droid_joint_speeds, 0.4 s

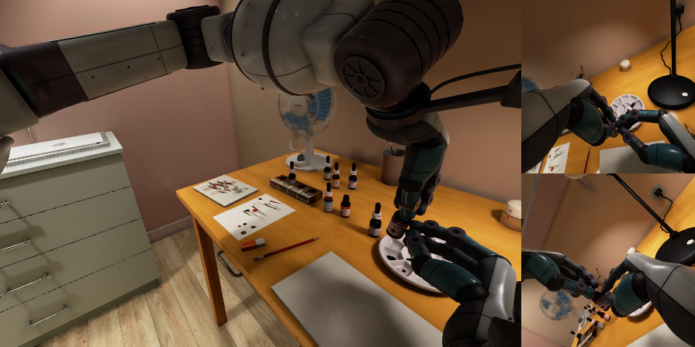R joints 30 15 3 127 60 -40 56, 670 -129 145, 34 94 -1, 94 -34 0, 0, tips 22 60 146, 33 69 152, 6 60 147. L joints 137 18 -98 113 64 -92 109, 674 -113 195, 0 -1 -100, -98 -22 1, 5, tips 23 -44 152, 34 -67 154, 6 -72 153. Torso joints 316. Base. Camera 306 -256 410, 50 77 -40, 82 -57 -7

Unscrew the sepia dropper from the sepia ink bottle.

[0.00, 0.00, 0.00, 0.00, 0.00, 0.00, 0.00, 1.00, -0.009, -0.070, 0.035, 0.009, 0.036, 0.015, 0.002, 0.030, 0.019, 0.00, -0.01, 0.00, 0.00, 0.00, 0.00, 0.00, 1.00, -0.008, -0.001, -0.001, -0.002, 0.009, -0.002, 0.000, -0.005, 0.007, 0.000, 0.000, 0.000, 0.000]
